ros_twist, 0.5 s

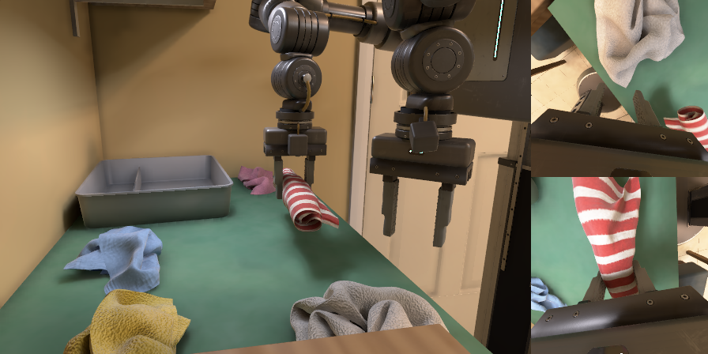R 449 -18 101, 0 0 -100, -100 8 0, 43. L 355 242 117, 0 0 -100, 71 -70 0, 51. Base. Camera 623 668 301, -17 -96 -24, -99 17 0

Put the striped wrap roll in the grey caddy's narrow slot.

right_twist: {linear: {x: 0.081, y: -0.088, z: 0.023}, angular: {x: 0.00, y: 0.00, z: 0.08}}
right_gripper: {position: 0.041}
left_twist: {linear: {x: 0.000, y: -0.001, z: 0.000}, angular: {x: 0.00, y: 0.00, z: 0.00}}
left_gripper: {position: 0.051}
cmd_vel: {linear: {x: 0.000, y: 0.000}, angular: {z: 0.000}}
